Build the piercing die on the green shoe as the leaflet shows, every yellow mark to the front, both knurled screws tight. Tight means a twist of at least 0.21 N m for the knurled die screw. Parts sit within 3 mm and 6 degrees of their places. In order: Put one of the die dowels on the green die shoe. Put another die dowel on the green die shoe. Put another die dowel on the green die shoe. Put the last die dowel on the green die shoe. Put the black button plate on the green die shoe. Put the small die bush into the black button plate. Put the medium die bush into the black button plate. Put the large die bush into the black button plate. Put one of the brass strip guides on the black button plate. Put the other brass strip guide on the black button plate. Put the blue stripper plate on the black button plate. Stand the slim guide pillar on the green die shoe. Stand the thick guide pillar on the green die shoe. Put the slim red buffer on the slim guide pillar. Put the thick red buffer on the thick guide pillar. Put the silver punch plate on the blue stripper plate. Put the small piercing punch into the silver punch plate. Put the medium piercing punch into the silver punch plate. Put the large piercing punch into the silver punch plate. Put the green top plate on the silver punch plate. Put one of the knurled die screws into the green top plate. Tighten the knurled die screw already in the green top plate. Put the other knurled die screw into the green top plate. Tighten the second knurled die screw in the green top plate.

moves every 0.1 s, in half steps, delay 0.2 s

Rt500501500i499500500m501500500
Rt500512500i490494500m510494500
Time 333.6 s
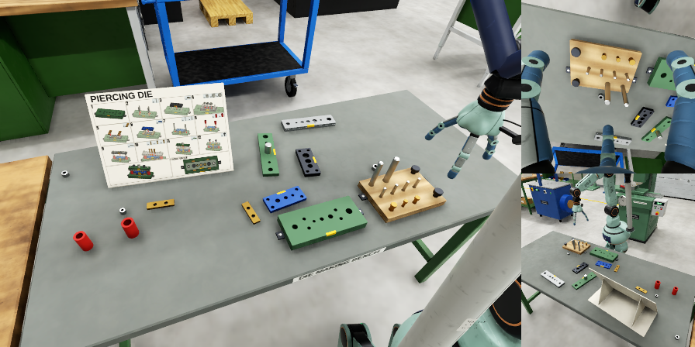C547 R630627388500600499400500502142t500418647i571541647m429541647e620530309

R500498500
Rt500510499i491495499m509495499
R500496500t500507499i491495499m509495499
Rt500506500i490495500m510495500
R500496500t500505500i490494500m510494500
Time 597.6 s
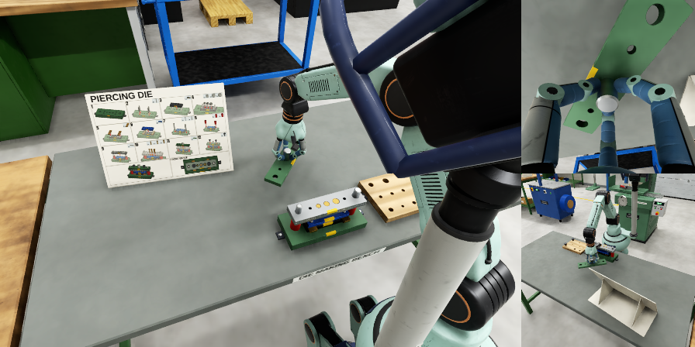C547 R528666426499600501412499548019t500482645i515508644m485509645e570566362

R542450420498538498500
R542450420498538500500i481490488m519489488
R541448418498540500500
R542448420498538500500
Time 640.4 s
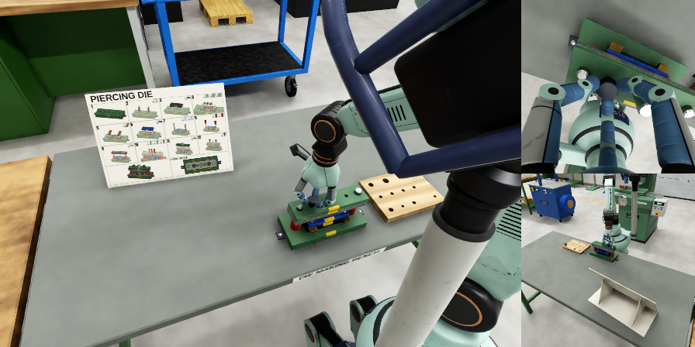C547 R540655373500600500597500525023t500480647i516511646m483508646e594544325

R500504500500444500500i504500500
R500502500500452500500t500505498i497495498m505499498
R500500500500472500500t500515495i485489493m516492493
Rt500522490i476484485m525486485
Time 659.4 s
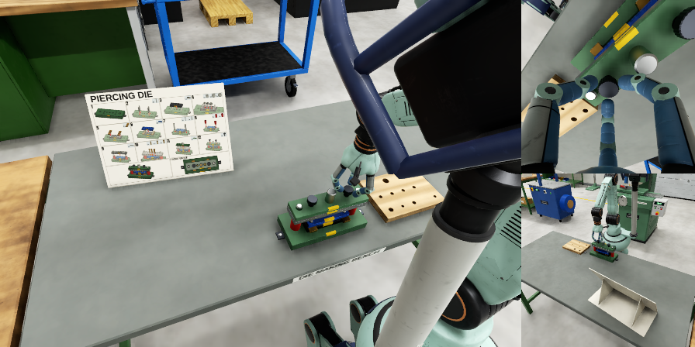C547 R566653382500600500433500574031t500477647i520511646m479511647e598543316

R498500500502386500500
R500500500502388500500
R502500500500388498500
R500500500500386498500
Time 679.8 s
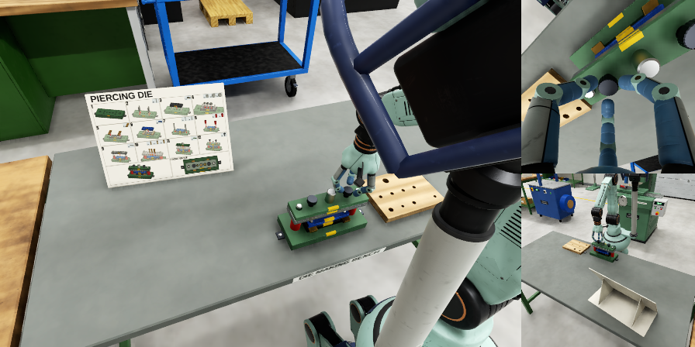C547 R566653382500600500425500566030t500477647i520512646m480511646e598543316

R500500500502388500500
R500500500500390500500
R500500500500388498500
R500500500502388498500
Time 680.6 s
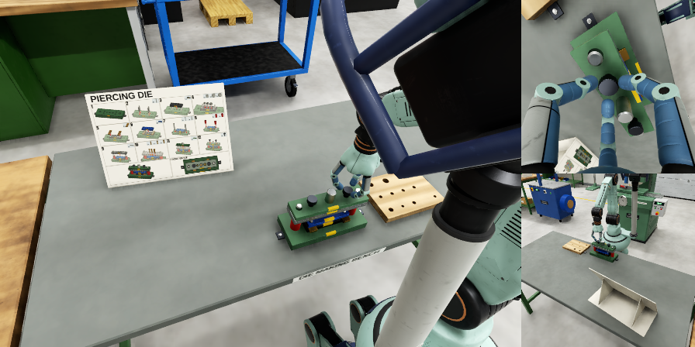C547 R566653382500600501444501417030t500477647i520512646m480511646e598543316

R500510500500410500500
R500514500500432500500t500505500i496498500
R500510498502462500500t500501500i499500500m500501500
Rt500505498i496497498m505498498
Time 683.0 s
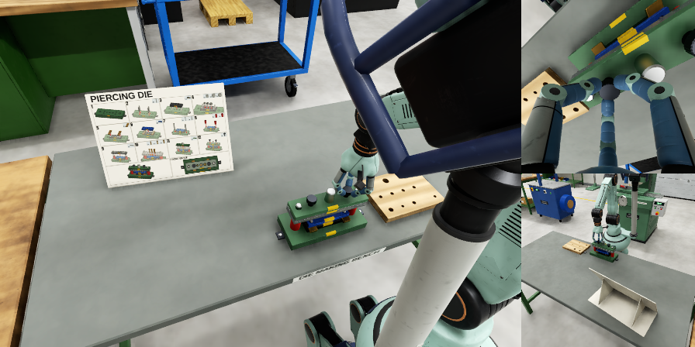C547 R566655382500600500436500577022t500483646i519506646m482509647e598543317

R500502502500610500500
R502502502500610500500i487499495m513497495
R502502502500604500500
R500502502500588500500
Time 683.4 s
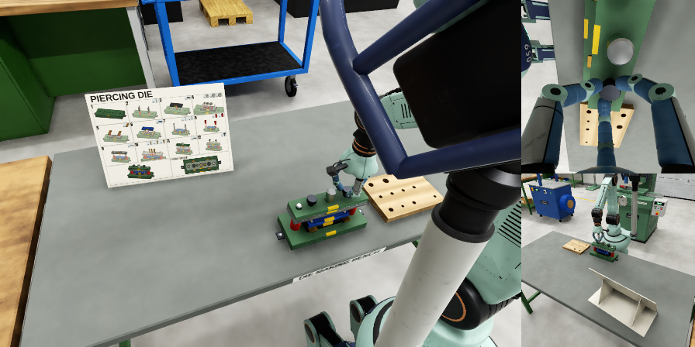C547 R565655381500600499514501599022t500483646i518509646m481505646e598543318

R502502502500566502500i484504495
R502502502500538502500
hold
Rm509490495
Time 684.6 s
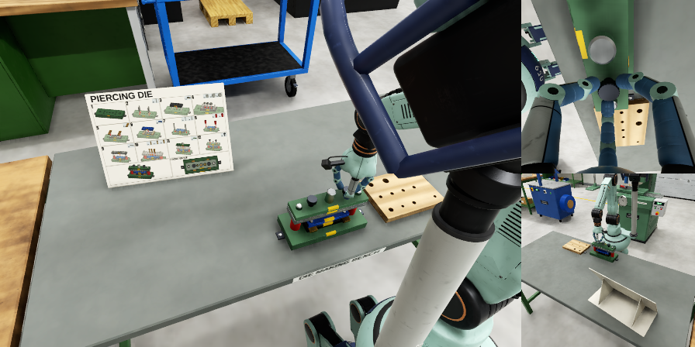C547 R566656382500600500522500598027t500479646i521508646m481511646e597543318

R500502500500454500500
R500500500t500504500
Rt500501500i499501500m501499500
Rt500509496i489494495m511493495
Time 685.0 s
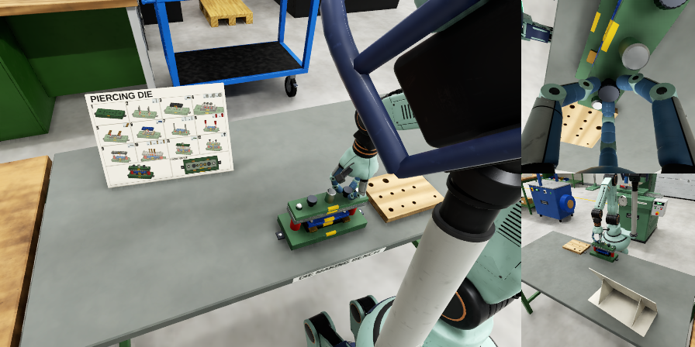C547 R566656382500600500474500597025t500481647i519510647m482511647e597543318

Rt500517491i479489488m521488487
R500500500500504500500t500522487i473485482m527485481
R500500500500518500500i474486483m527485482
R500498500500532500500m526485483
R500498500500542500500t500518491i477488486m522486486
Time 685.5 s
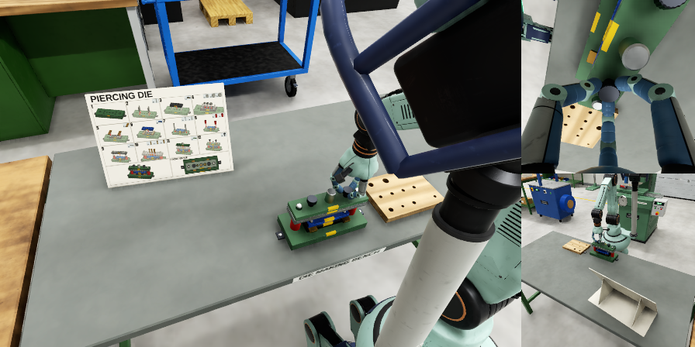C547 R566656382500600500477500597021t500483646i517508646m483510646e597543318

R498498500500548500500t500519490i474489484m522484485
R498498500500550500500t500520489i471490483m522482484
R498498502500550500500m521480484
R500498502500546500500i470494483m520478483
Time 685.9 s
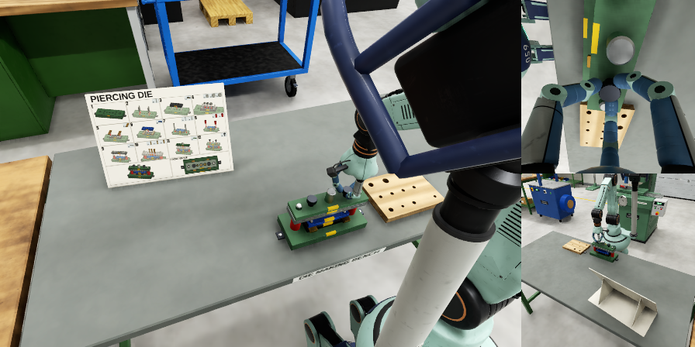C547 R566656381500600500509500600021t500483646i519504645m487514645e597543318

R500498500500542500500i470496483m518476483
R500498500500536500500
R500498500500532500500i468498483m517474484
R500498502500526500500i468499483m516473484
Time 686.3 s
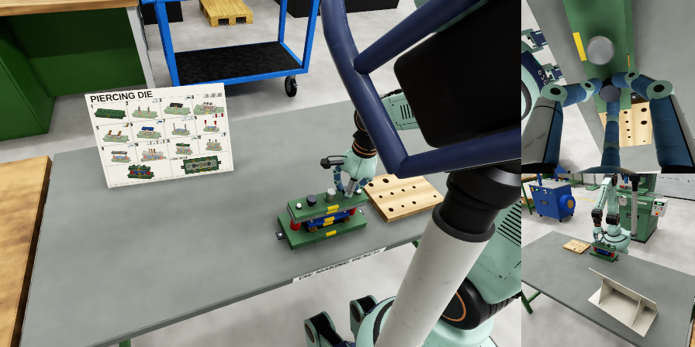C547 R566656381500600500537500593021t500483645i520502645m488515645e597543318

R500498502500522502500i467500483m515472483
R500498500500518502500t501520489i467501483m515471483
R502498500500514500500
R502498500500510500500t501520489i467502484m514469483
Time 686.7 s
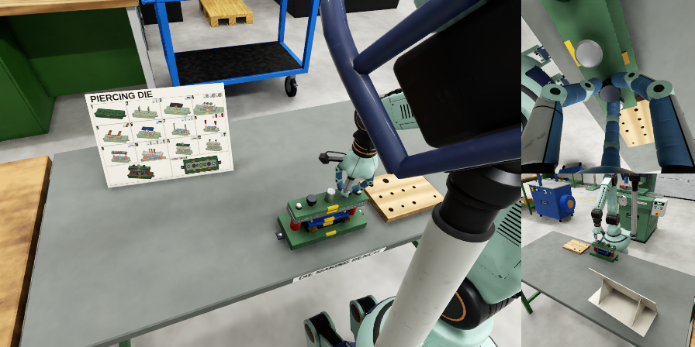C547 R565656382500600499556501583021t500483646i520502645m488516645e597543318

hold
Rt501521489i469505485m515467482
hold
Rt501516492i476502489m513474487
R502498500t500506497i493500497m506493497
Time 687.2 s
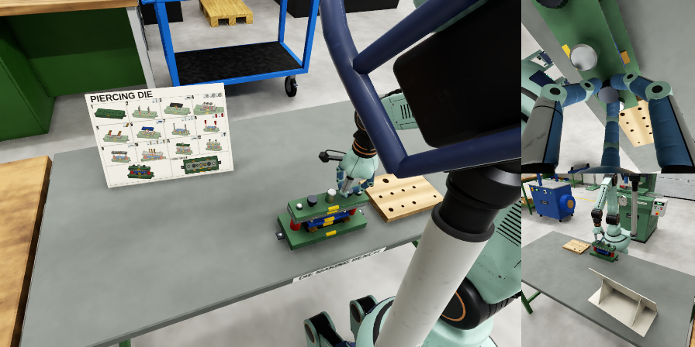C547 R565656382499600499560501580020t500483646i517503645m487515645e597543318

Rt500499500i501500500m500501500
Rt500497500i503501500m498502500
Rt500496500i503502500m496501500
hold
Rm498500500
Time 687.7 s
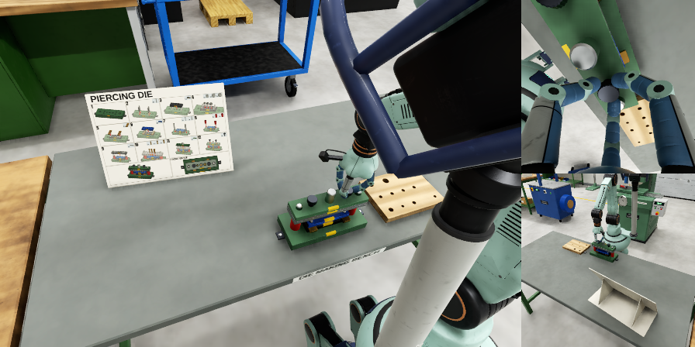C547 R565656382499600499560501580025t500480646i520503645m486518646e597543318

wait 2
Rt500499500i501503500m498498500
R500498500t500498500i500506501m497497501
R500482500i500506501m496496500
R500460500t500498500i500505501m497497500
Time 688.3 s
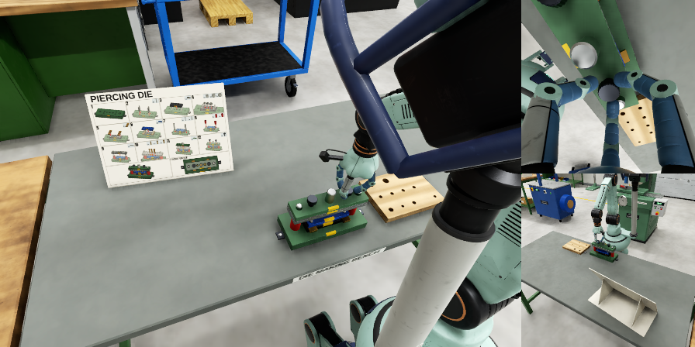C547 R566656382499600499560501580030t500477646i522505645m483517646e597543318

R503436491m498498500
R505420483t500493501i506505501m493502501
R508410474502500498500t500489501i509507501m490505501
R510408472t500491500
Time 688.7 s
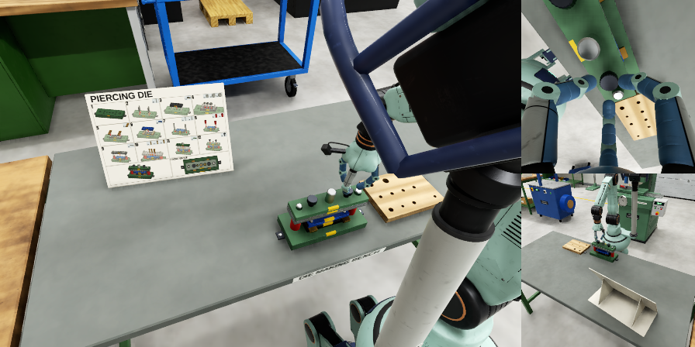C547 R566650381499600500560501580033t500475646i521511646m479513646e600543313

R508426476
R507450483
R503476491
R500492498
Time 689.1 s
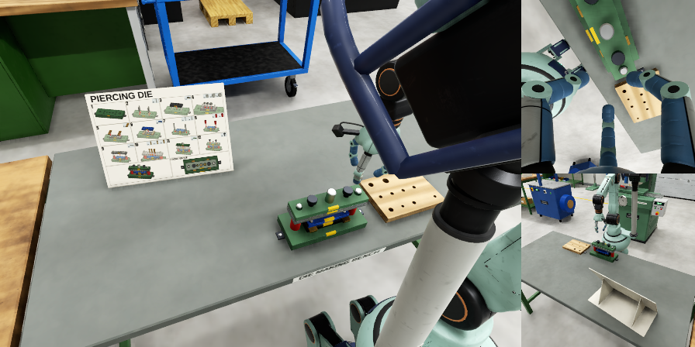C547 R568629376500600501560499580053t500465647i530517647m470518647e606543301

hold
hold
hold
hold
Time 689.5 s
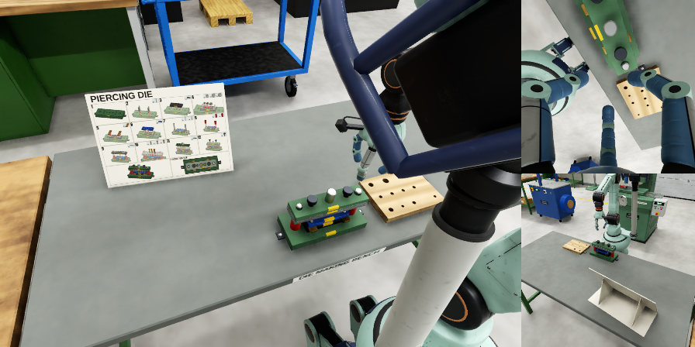C547 R568626374500600501560499580055t500465646i530518647m469518647e607543299

hold
hold
hold
hold
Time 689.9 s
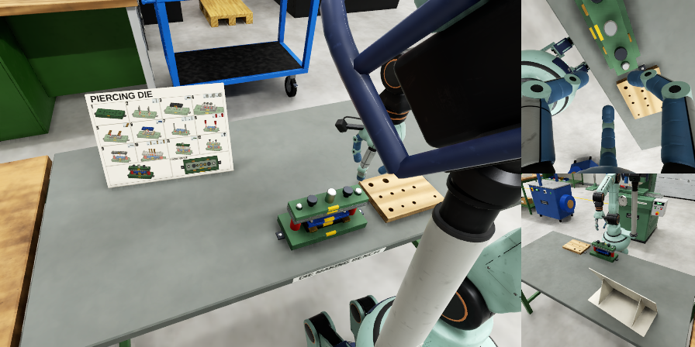C547 R568626374500600500560499580055t500465646i530518647m469518647e607543299

hold
hold
hold
hold
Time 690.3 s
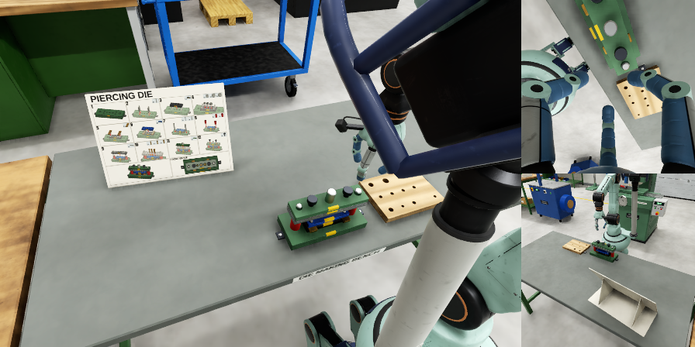C547 R568626374500600500560499580055t500465646i530518647m469518647e607543299

done
